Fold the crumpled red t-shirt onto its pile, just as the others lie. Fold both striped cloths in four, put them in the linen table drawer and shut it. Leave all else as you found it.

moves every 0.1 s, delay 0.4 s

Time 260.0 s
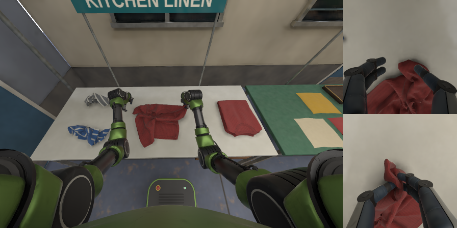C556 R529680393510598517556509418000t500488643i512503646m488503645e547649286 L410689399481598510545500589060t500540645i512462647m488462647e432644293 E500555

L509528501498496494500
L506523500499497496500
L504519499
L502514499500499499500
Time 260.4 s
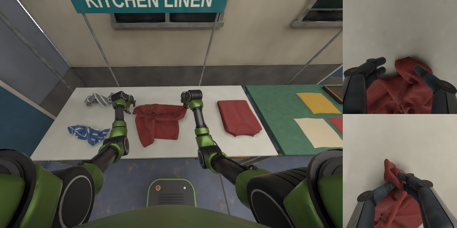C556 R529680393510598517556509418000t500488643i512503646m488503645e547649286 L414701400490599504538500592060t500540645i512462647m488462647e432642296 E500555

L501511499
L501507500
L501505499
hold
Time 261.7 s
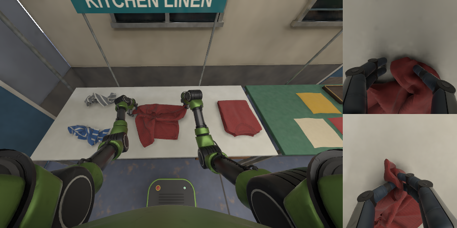C556 R529680393510598517556509418000t500488643i512503646m488503645e547649286 L415711401495600502535500594054t500536645i512466647m488465647e431639300 E500555

Lt500495500i500506500m500505500
Lt500495500i500505500m500505500
Lt500495500i500505500m500505500
Lt500495500i500505500m500505500
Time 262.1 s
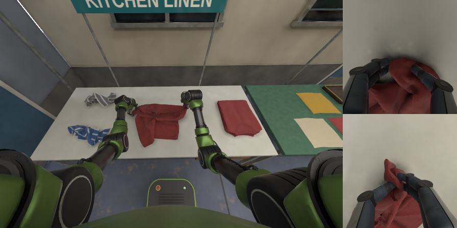C556 R529680393510598517556509418000t500488643i512503646m488503645e547649286 L415711401495600502535500594044t500532645i512472647m488469647e431639300 E500555

Lt500496500i500505500m500505500
Lt500496500i500505500m500505500
Lt500496500i500505500m500505500
L501501497499500500500t500496500i500505500m500505500
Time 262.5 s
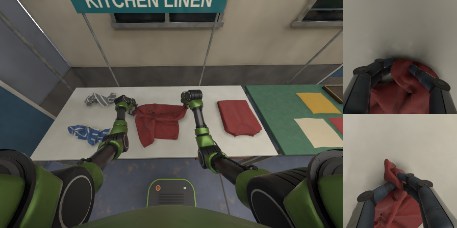C556 R529680393510598517556509418000t500488643i512503646m488503645e547649286 L415711401495600503535499594034t500527645i512478647m488474647e431639300 E500555

Lt500496500i500505500m500505500
Lt500496501i500505500m500505500
Lt500496501i500506500m500505500
L500501498t500496500i500506500m500505500
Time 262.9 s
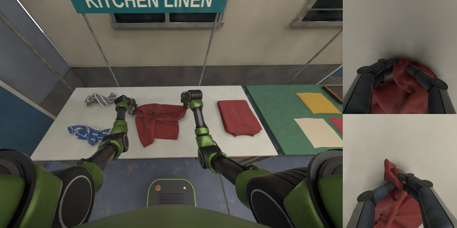C556 R529680393510598517556509418000t500488643i512503646m488503645e547649286 L415711401495600503535499594024t500522645i512484647m488480647e431639300 E500555

Lt500494500i500506500m500505500
Li500506500m500505500
Lt500495500i500506500m500505500
Lt500495500i500506500m500506500
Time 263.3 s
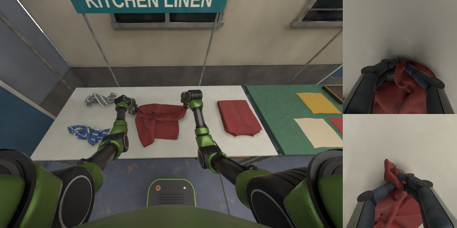C556 R529680393510598517556509418000t500488643i512503646m488503645e547649286 L416711401495600502535500594014t500518646i512490647m488485647e431639300 E500555

Lt500499500i500505499m500506500
Lm500507499
Lm500508499
Lt500492497i500508497m500506497
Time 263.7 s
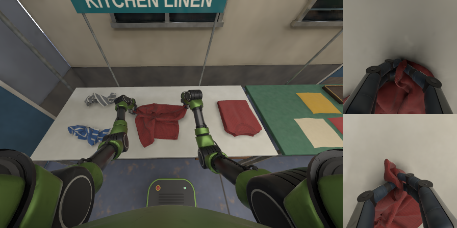C556 R529680393510598517556509418000t500488643i512503646m488503645e547649286 L415711401495600502535500594004t500514646i512495648m488490647e431639300 E500555

Lt500480491i500517491m500515492
Lt500469482i500525485m500523486
Lt500467480i500527483m500525485
hold
hold
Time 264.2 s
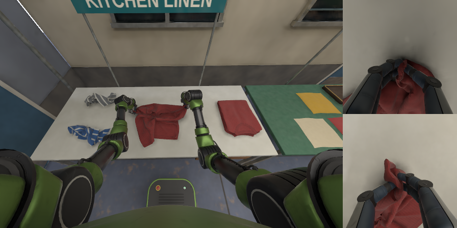C556 R529680393510598517556509418000t500488643i512503646m488503645e547649286 L415711401495600502535500594000t500514646i512498648m488495647e431639300 E500555

Lt500470481
L501500498
L501497498
L501493498
L500488498
R501498499 L500482499
R502497498 L500476498
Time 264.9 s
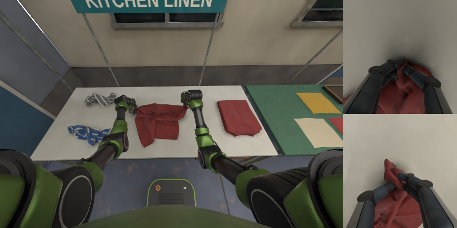C556 R529680393510598517556509418000t500488643i512503646m488503645e547649286 L416711401495600502535500594000t500511644i512499647m488496646e431639300 E500555

R503495497 L501471496502501500500
R506491495501500501500 L502465493503502501500
R508486493 L504459489504503501500
R511481491502500501500 L505454485505503502500
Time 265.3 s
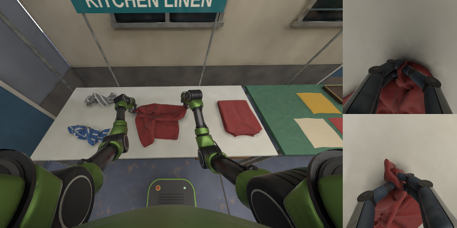C556 R529680392510598517556509418000t500488643i512503646m488503645e547649286 L416708400495600502535500594000t500511644i512499647m488496646e431640299 E500555

R513478490 L506449482506504502500
R515476489502500501500 L506448480506504502500
R515475489 L506447480506505502500
R515475488501500501500 L506447480506505502500
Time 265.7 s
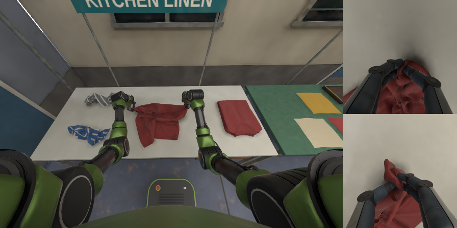C556 R531677391509598518556510418000t500488643i512503646m488503645e548649285 L416697398494600505537497593000t500511644i512499647m488496646e432643295 E500555

R515473488502500501500 L507446480506505502500
R515471486502500501500 L508447479506504502500
R515467485503500502500 L510448478506504501500
R514463483 L513449477505504500500
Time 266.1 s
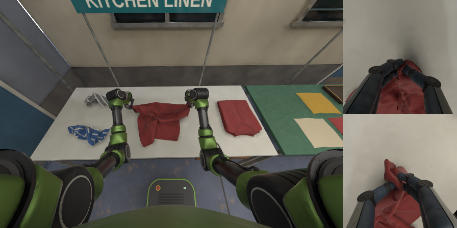C556 R535670388508598520556512418000t500488643i512503646m488503645e550650284 L418680393492599513542492590000t500511644i512499647m488497646e434647288 E500555

R513459481503501501500 L516450476505504500500
R513457480503501501500 L518450476504503500500
R513455479504501501500 L519451476504503499500
R513454478504501501500 L519451476504503499500
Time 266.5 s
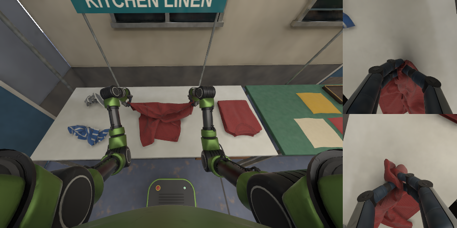C556 R539660384506597522556515419000t500488643i512503646m488503645e551651282 L420664387491598520546486588000t500511644i512499647m488497646e434649284 E500555

R513454478504502501500 L518451476504503499500
R513454478504502501500 L518451475504503499500
R512457479504502501500 L517453476503502499500
R512460480503501501500 L516457478503502499500
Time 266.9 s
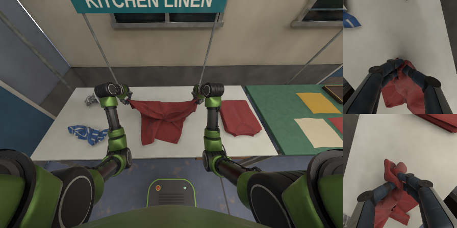C556 R543647379505596526555519419000t500488643i512502646m488503645e553651282 L426648380492596525549481585000t500511644i512500647m488497646e435650283 E500555

R510467484503501501500 L514465482503502499500
R507474488 L511474487
R504484492 L507483491
R503491495 L503490495
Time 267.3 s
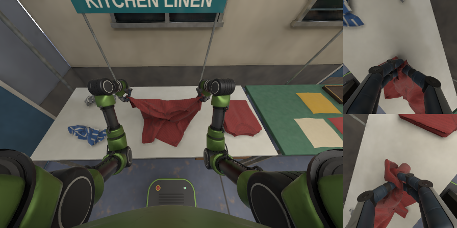C556 R547633372505595530554523419000t500488643i512502646m488503645e554650284 L431633373494595530552477583000t500511644i512500647m488497646e436649285 E500555

L501495497
R501498498
hold
hold
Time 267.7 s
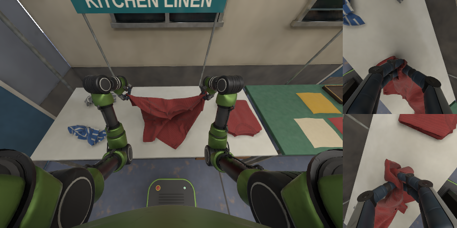C556 R549625369504595532553525419000t500488643i512502646m488503645e555648287 L434625369495594532553475581000t500511644i512500647m488497646e436648288 E500555

hold
R500496499 L500497499
R500491499e500492500 L500491499e500492500
R500482499e500483500 L500482499e500483500
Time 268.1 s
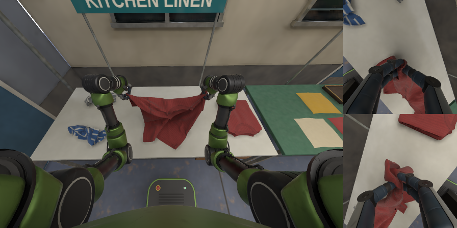C556 R549625368504595532553525419000t500488643i512502646m488503645e555648288 L435625369495595532553475581000t500511644i512500647m488497646e436647288 E500555

R500473498e500475500 L500473499e500474501
R500466498e500470504 L501466498e499469504
R500465498e500469504 L501465498e499469504
R500466499e500469504 L501466499e499469503
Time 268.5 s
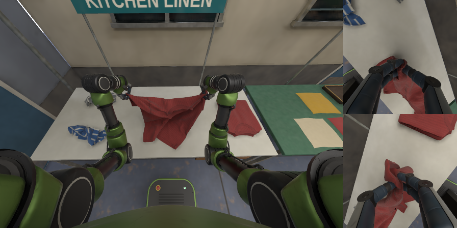C556 R549624369504595532553525419000t500488643i512502646m488503645e555648288 L435624369495595532553475581000t500511644i512500647m488497646e436648289 E500555

R500469499e500470501 L500469499e500470502
R501470499e500471500 L500471499e500471500
R501471499e500471500 L500471499e500471500
R501472498e500472498 L500472498e500472499
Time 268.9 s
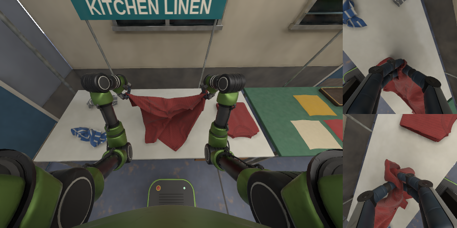C556 R549623368504595532553525419000t500488643i512502646m488503645e555648289 L435623368495595532553475581000t500511644i512500647m488497646e436648289 E500555

R500477498e500475494 L500477498e501474495
R500485499 L500485498
hold
L500497499
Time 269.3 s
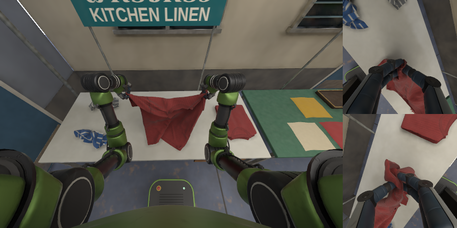C556 R549623368504595532553525419000t500488643i512502646m488503645e555648289 L435623368495595532553475581000t500511644i512500647m488497646e436648289 E500555

hold
R500498499501500500500
hold
hold
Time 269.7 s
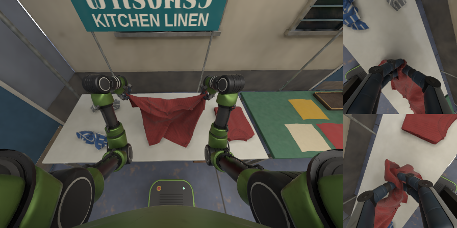C556 R549625369504595532553525419000t500488643i512502646m488503645e555648288 L435625368495595532553475581000t500511644i512500647m488497646e436648288 E500555

hold
hold
B496501500
B488502501
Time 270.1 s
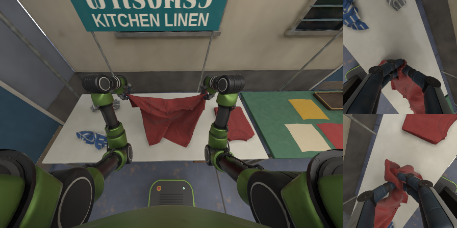C556 R549625368504594533553526419000t500488643i512502646m488503645e555648288 L435625368495595532553475581000t500511644i512500647m488497646e436647288 E500555

B477504501
R500497494 B468506501
B459507502
B451508502
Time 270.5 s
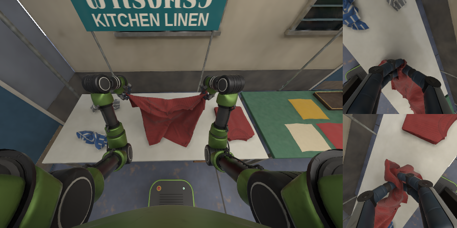C556 R549625368504594533553525419000t500488643i512502646m488503645e555648287 L435625368495595532553475581000t500511644i512500647m488497646e436647288 E500555

B444510502
B440511502
B436511503
B433511503
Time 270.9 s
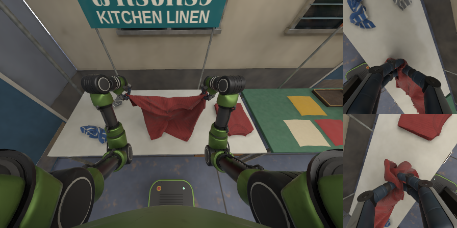C556 R549625367504594533553526419000t500488643i512502646m488503645e556648289 L435624367495595532553475581000t500511644i512500647m488497646e436647290 E500555

B431512503
B432512503
B434512503
B437511502
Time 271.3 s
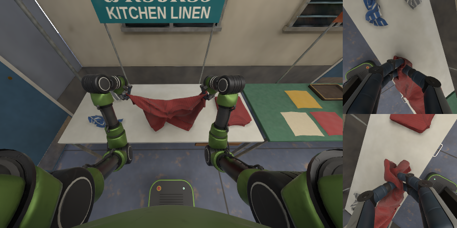C556 R549625368504594533553526419000t500488643i512502646m488503645e556648291 L435625368495595532553475581000t500511644i512500647m488497646e437647291 E500555

B441510502
B447509502
B454508502
B463507502
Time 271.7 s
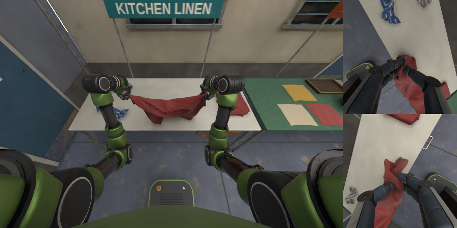C555 R549624369504594533553526419000t500488643i512502646m488503645e556648292 L435624369495595532553475581000t500511644i512500647m488497646e437647293 E500555

B472505501
B481503501
B490501500
hold
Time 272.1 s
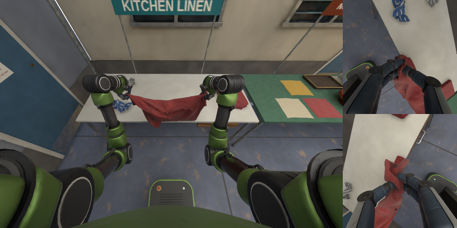C555 R550625369504594533553526419000t500488643i512502646m488503645e556648291 L435624369495595532553475581000t500511644i512500647m488497646e437647292 E500555

hold
hold
hold
hold
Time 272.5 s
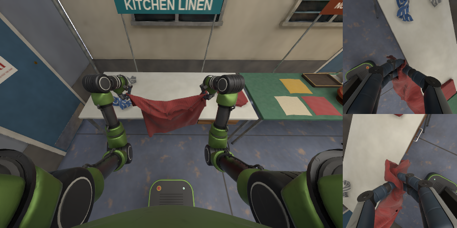C555 R550624369505594533553526419000t500488643i512502646m488503645e556648289 L435624369495595532553475581000t500511644i512500647m488497646e436647290 E500555

hold
hold
hold
hold
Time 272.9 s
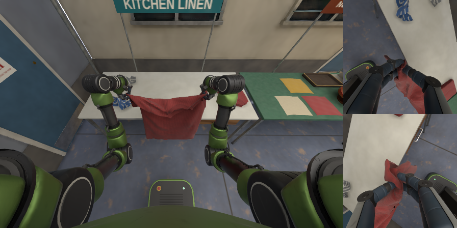C556 R549625368504594533553526419000t500488643i512502646m488503645e555648287 L435625368495595532553475581000t500511644i512500647m488497646e436647288 E500555

hold
R500500499 L500500499
R500503498e500504501 L500503498e500504501
R500508498e500509501 L500508498e500509501
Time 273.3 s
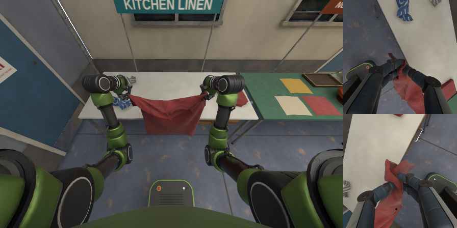C556 R549625369504594533553526419000t500488643i512502646m488503645e555648288 L435625369495595532553475581000t500511644i512500647m488497646e436647289 E500555

R500515498e500516501 L500515498e500516501
R500522499e500522501 L500522499e500522501
R500528499e500527499 L500528499e500527499
R500534499e500531496 L500534499e501531496
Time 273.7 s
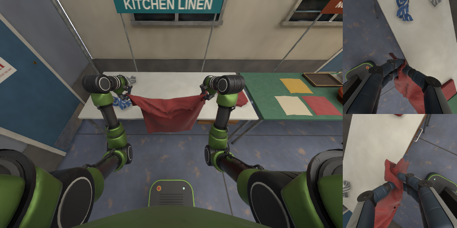C556 R549625369504594533553526419000t500488643i512502646m488503645e555648288 L435625369495595532553475581000t500511644i512500647m488497646e436647288 E500555

R501533499e500531497 L501533499e501531497
R501530499e500530499 L501531499e501530499
R501528499e500529501 L501528499e500529501
R500528499e500529501 L500527499e500529501
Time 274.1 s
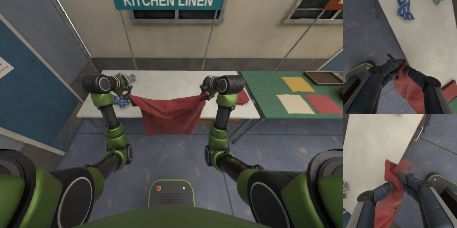C556 R549625369504594533553526419000t500488643i512502646m488503645e555647287 L435625369495595532553475581000t500511644i512500647m488497646e436646288 E500555

R500529499e500529500 L500528499e500529501
R500529499e500529500 L500528499e500529500
R500527498e500528501 L500527498e500528501
R500527498e500528501 L500527498e500528501
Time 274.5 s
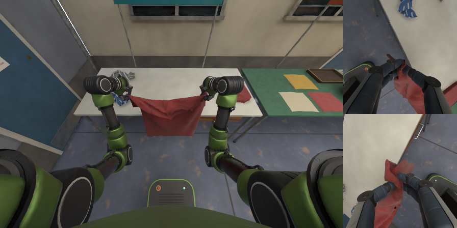C556 R550626369504594533553526419000t500488643i512502646m488503645e555648287 L435626369495595532553475581000t500511644i512500647m488497646e436647287 E500555

R500527498e500528501 L500528498e500528501
R500528499e500528501 L500528499e500529501
R500528499e500528501 L500528499e500528501
R500527499e500528501 L500527499e500528501
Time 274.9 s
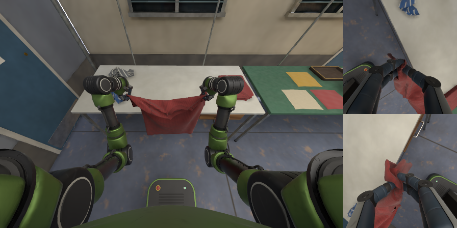C556 R549626369504594533553526419000t500488643i512502646m488503645e555648286 L435626369495595532553475581000t500511644i512500647m488497646e436647287 E500555

R501527499e500528501 L500527499e500528501
R501528499e500528501 L500527499e500528501
R501527499e500528501 L500527499e500528501
R500527499e500528501 L500527499e500528501
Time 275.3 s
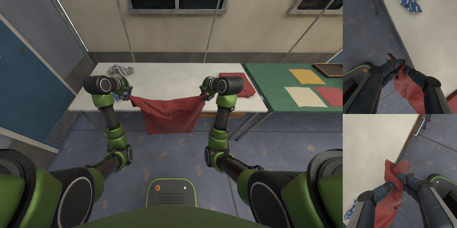C556 R549626369504594533553526419000t500488643i512502646m488503645e555648286 L435626369495595532553475581000t500511644i512500647m488497646e436647287 E500555

R500524498e500527503 L500525499e500527503
R500520498e500525506 L500520499e499525506
R500514499e500518505 L500514499e499518505
R500507499
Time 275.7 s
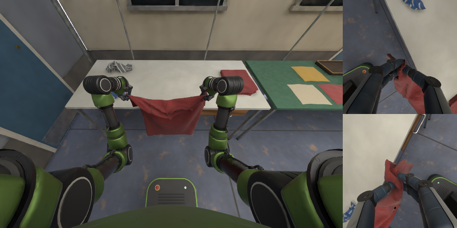C556 R550626369504594533553526419000t500488643i512502646m488503645e555648286 L435626369495595532553475581000t500511644i512500647m488497646e436647287 E500555

hold
hold
L501500498
hold
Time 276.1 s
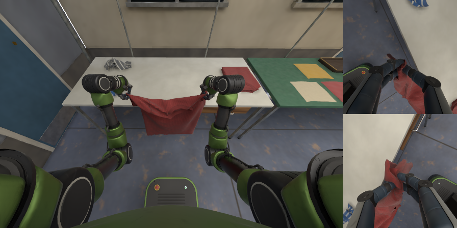C556 R549625369504594533553526419000t500488643i512502646m488503645e555648288 L435624369495595532553475581000t500511644i512500647m488497646e436647288 E500555

hold
hold
hold
hold
R500502502 L499502502
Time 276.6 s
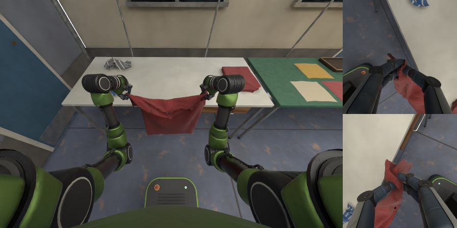C556 R549625369504594533553526419000t500488643i512502646m488503645e555648288 L435625369495595532553475581000t500511644i512500647m488497646e436647289 E500555

R501505506 L499505506
R501510513 L498510513
R501514520 L498514520
R500519527499500500500 L497519528
R500523533 L497523533500500501500
